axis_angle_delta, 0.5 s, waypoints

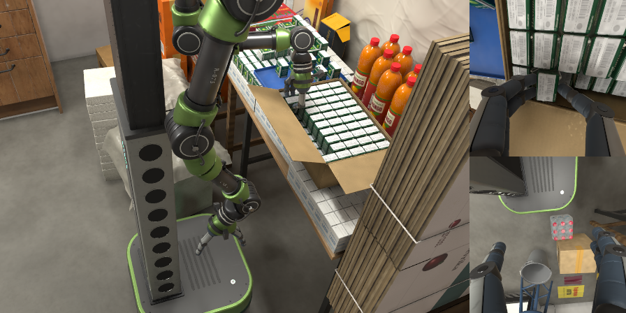R 56 -221 700, 0 0 -100, 100 0 0, 126, tips 0 -75 146, 12 74 147, -12 74 147. L 414 99 970, 1 25 -97, 0 -97 -25, 29, tips 0 23 145, 12 -23 146, -12 -23 146. Base. Camera -231 -987 1976, 26 64 -72, 94 -33 5

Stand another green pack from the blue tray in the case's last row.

right position: 0.0 0.0 0.0; index: 0.0 0.0 0.0; middle: 0.0 0.0 0.0
left position: 0.0 -0.2 -0.7; rotation: 1.00 -0.03 0.00 3.6; gripper: 3.4; thumb: 0.0 0.2 0.0; index: 0.0 -0.3 0.0; middle: 0.0 -0.3 0.0
base: 0.0 0.0 0.0
